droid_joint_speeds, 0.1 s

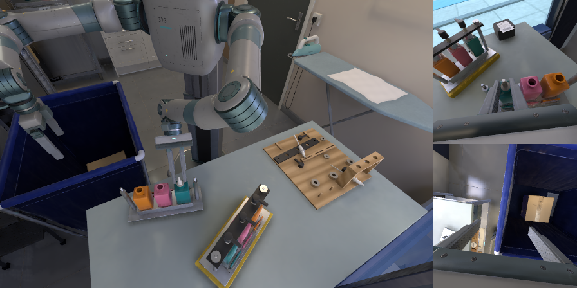R joints 85 57 -93 109 -95 84 -83, 565 -341 229, 0 0 -100, -70 -71 0, 128. L joints 87 15 -126 127 40 -103 150, 535 141 168, 62 33 -71, 46 -89 -1, 26. Torso joints 860. Base. Camera 865 381 789, -64 -20 -74, -30 95 1

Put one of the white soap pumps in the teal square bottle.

[0.00, 0.00, 0.00, 0.00, 0.00, 0.00, 0.00, 0.00, 0.00, 0.00, 0.00, 0.00, 0.00, 0.00, 0.00, 0.80, 0.000, 0.000, 0.000, 0.00]
